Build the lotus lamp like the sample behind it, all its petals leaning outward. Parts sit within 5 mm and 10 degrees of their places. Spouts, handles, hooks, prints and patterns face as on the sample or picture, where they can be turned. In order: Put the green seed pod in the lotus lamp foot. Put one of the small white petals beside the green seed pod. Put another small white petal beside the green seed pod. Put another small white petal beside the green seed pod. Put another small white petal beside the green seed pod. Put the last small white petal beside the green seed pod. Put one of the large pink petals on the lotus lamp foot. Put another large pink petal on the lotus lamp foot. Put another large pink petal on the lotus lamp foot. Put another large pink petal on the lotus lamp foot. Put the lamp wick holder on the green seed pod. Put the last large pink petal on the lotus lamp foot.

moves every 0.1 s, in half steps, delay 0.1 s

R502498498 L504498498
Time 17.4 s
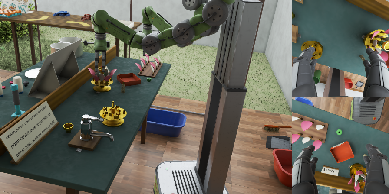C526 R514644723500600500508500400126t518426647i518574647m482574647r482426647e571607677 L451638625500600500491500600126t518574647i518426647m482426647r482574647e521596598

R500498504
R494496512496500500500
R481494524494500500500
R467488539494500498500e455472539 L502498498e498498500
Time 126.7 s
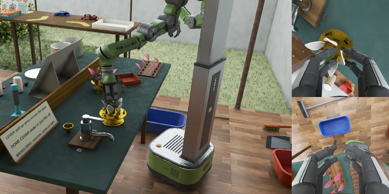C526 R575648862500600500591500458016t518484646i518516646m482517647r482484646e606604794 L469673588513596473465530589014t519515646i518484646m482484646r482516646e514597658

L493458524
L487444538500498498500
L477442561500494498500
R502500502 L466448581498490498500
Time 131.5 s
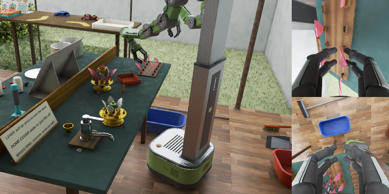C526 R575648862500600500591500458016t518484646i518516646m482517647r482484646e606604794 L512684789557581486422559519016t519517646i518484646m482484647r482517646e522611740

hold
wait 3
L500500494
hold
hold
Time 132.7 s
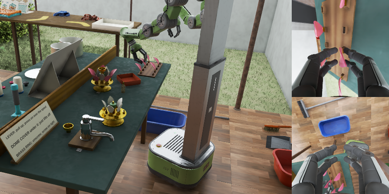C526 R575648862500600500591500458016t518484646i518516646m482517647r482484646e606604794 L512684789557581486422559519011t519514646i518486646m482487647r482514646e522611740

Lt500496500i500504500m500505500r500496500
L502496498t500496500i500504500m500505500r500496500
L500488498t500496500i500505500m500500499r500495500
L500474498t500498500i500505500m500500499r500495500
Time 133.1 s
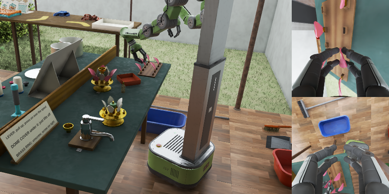C526 R575648862500600500591500458016t518484646i518516646m482517647r482484646e606604794 L512684789557581486422559519002t519509646i518490647m482491647r482510646e522611740

L498450500t500497498i500506497m500507497r500495497
L496428502500500504500t500489494i500516491m500520491r500485492
L492406512502500512500t500482490i500525485m500529484r500476486
L490394520504500522500t500481490i500526484m500528484r500473484
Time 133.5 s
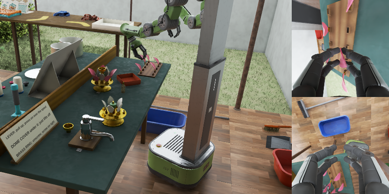C526 R575648862500600500591500458016t518484646i518516646m482517647r482484646e606604794 L511675789556582486421558519000t519508646i518493646m482493646r482508646e523609738

L489394526505500526500
L489402526505500528500
L491416524505500524500
L494434520504502520500
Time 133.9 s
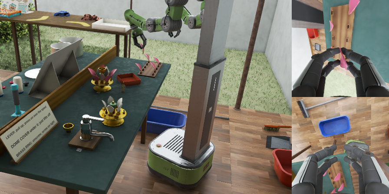C526 R575648862500600500591500458016t518484646i518516646m482517647r482484646e606604794 L508655794541591490412542521000t519507646i518493646m482494646r482508646e527601737

L496456512504502512500
L496472506502500508500
L498488500
hold
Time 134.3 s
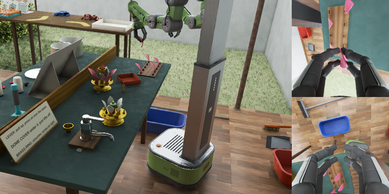C526 R575648862500600500591500458016t518484646i518516646m482517647r482484646e606604794 L507645798531595493408532522000t519507646i518493646m482494646r482508646e529596738

hold
B500501502
B501503509
B503507519
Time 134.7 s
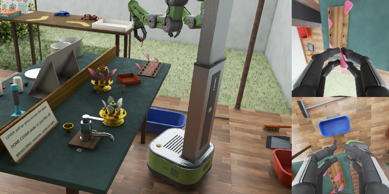C526 R575648862500600500591500458016t518484646i518516646m482517647r482484646e606604794 L507644798531595492408531522000t519507646i518493646m482494646r482508646e529595738

B504512529
B505516539
Lt499482490m500526485r500473483 B506519548
B508523556
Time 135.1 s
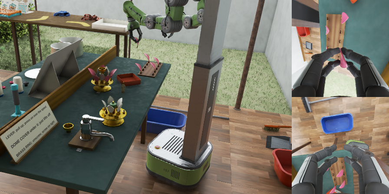C526 R558648856500600500594500466016t518484646i518516646m482517647r482484646e597604792 L496644786531595495406531513000t519507646i518493646m482494646r482508646e525595730

B509526564
B509528571
B509530576
B509532580
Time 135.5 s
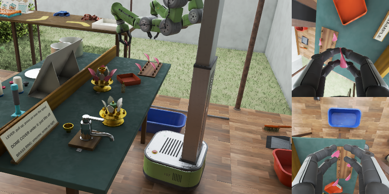C526 R526648839500600500599500485016t518484646i518516646m482517647r482484646e577604784 L478644758532595501405532496000t519507645i518493646m482494646r482508646e517595710

B510534583
B510534585
B510535586
B510534585
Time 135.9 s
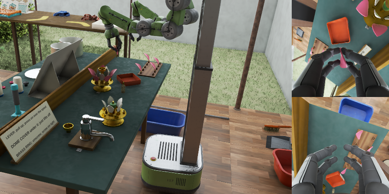C526 R490648809500600500600500508016t518484646i518516646m482517647r482484646e554604767 L463644719530595509409532473000t519507645i518493646m482494646r482508646e512595682

B510534584
B510532580
B509531576
B509528569
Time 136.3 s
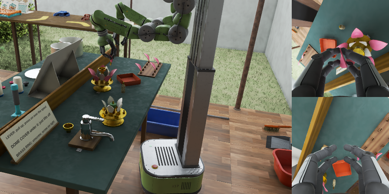C526 R464648771500600500595500531016t518484646i518516646m482517647r482484646e534604746 L458644678527595516418532453000t519507645i518493646m482494646r482508646e514595654

B508524562
L506496502 B507521555
B505518547
Lm500525486 B505515537
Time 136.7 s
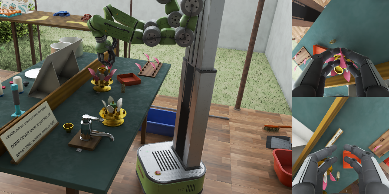C526 R449648741501600500588499547016t518484646i518516646m482517647r482484646e523604727 L460644648525595520427532439000t519507645i518493646m482494646r482508646e521595632

B504511528
B503507518
hold
hold
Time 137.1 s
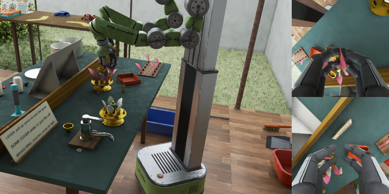C526 R445648727500600500584500554016t518484646i518516646m482517647r482484646e519604717 L463644635523595522432532434000t519507645i518493646m482494646r482507646e525595623

hold
hold
hold
hold
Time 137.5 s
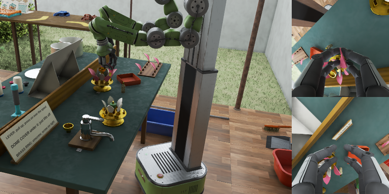C526 R445648728500600500584500553016t518484646i518516646m482517647r482484646e519604717 L463644636523595522432531434000t519507645i518493646m482494646r482507646e525595623

hold
hold
hold
hold
L504500498500504502500
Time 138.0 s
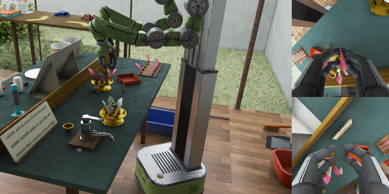C526 R445648728500600500584500554016t518484646i518516646m482517647r482484646e519604717 L463644636523595522432532434000t519507645i518493646m482494646r482507646e525595623

L506500494498508502500
Re498502500 L510502490496516504500e506486502
L514504486494524506500
L516504482494532506500
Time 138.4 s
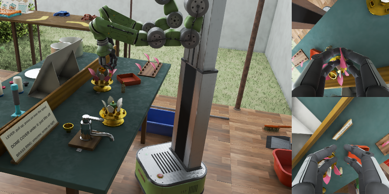C526 R445648728500600500584500554016t518484646i518516646m482517647r482484646e519605717 L463645635523595519427530438000t519507645i518493646m482494646r482507646e526594623

L518506480494536506500
L518506478492538506500
L518508478492538506500
L518506480492540504500
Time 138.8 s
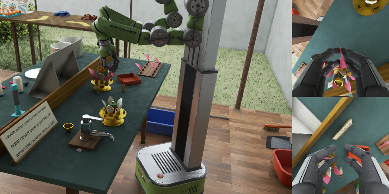C526 R445648728500600500584500554016t518484646i518516646m482517647r482484646e519605717 L466646631522597509413524456000t519507645i518493646m482494646r482507646e530593624

L516506480492540502500
L516508480492540502500
L514508480494538502500
L514508480494538502500
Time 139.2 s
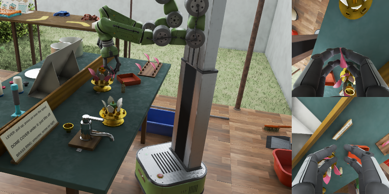C526 R445648728500600500584500554016t518484646i518516646m482517647r482484646e519605717 L469648626521598498404520481000t519507645i518493646m482494646r482507646e533592624

L514508480492538502500
L514508480492540500500
L512510480494540498500
L510510482494540498500e514514502
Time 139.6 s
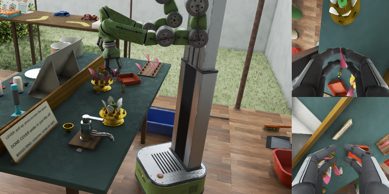C526 R445648728500600500584500554016t518484646i518516646m482517647r482484646e519605717 L471650622518598488402519508000t519507645i518493646m482494646r482507646e537593625

L510510482494540498500e516518502
L508512482492538498500e516516502
Re498498500 L504510482492538498500e514518502
L504512482494538498500i500526484m500525487
